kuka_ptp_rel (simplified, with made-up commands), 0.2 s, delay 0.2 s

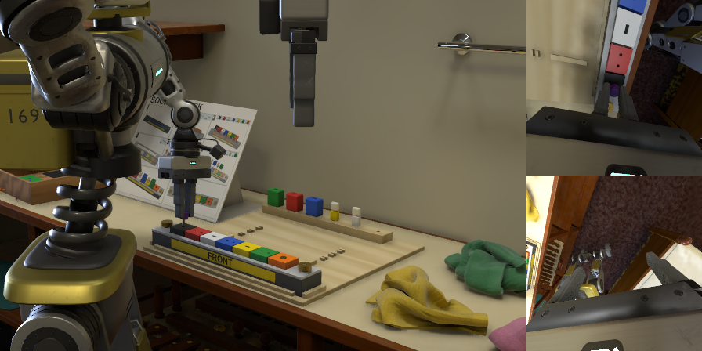R joints -3 114 32 113 -56 104 -145, 313 -345 1229, 0 0 -100, 0 -100 0, 110. L joints 42 121 -103 128 91 -33 -45, 100 430 875, -2 -18 -98, -68 -72 15, 16. Torso joints 473. Base. Camera 273 -1180 1361, 0 97 -24, 100 0 0

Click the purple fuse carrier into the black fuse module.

L: PTP_REL {A1 -0.32, A2 0.47, A3 -0.73, A4 1.10, A5 -4.52, A6 2.26, A7 3.46}
L: GRIP(0.2)
